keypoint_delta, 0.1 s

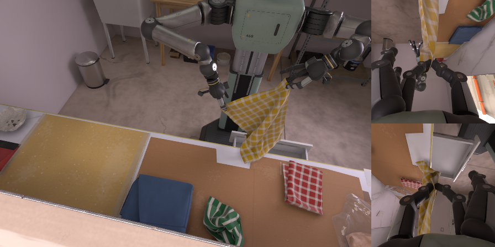R 199 870 771, 41 88 -22, 6 21 97, 0, tips 0 -7 146, 23 77 145, 0 10 148, -23 86 142. L 435 665 713, -69 72 -2, -13 -15 -98, 0, tips 0 5 143, 23 -77 145, 0 -6 148, -23 -78 145. Base. Camera 1979, 0 79 61, 100 -1 0

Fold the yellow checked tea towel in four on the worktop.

R500475506482500481485505489t500528483i500500500m500461474r500501500 L503492499501501496500501496t500479487i500499500m500539473r500500500 B500500500
